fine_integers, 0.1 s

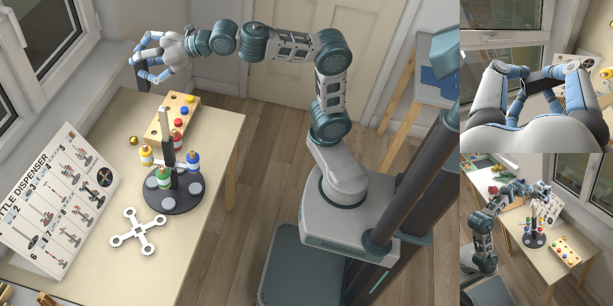R 705 10 530, 89 12 -43, -40 66 -64, 40, tips 0 -29 156, 29 0 156, 0 30 156, -30 0 156. Base. Camera 219 819 1281, 16 -60 -78, -96 -29 2
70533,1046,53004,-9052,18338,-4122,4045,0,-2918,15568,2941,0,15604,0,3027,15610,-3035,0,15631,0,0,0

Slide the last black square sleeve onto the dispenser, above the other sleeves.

66363,3982,54270,-9055,18405,-4114,2567,0,-650,14487,-457,0,13691,-100,-467,13520,544,0,13546,-10,1,4
